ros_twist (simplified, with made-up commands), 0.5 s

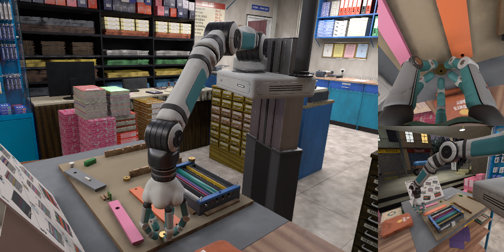R 552 493 38, 0 0 -100, -59 81 0, 34, tips 0 -25 146, 23 -8 146, 15 20 146, -14 20 146, -24 -7 146. Base. Camera 689 1080 485, -30 -91 -27, -95 31 2

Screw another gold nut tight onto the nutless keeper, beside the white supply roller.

twist: {linear: {x: -0.001, y: 0.000, z: -0.014}, angular: {x: 0.00, y: 0.00, z: 0.00}}
gripper: {position: 0.034}
thumb: {thumb_x: 0.000, thumb_y: 0.000, thumb_z: 0.000}
index: {index_x: 0.000, index_y: 0.000, index_z: 0.000}
middle: {middle_x: 0.000, middle_y: 0.000, middle_z: 0.000}
ring: {ring_x: -0.001, ring_y: -0.003, ring_z: 0.000}
little: {little_x: 0.000, little_y: 0.000, little_z: 0.000}
cmd_vel: {linear: {x: 0.000, y: 0.000}, angular: {z: 0.000}}
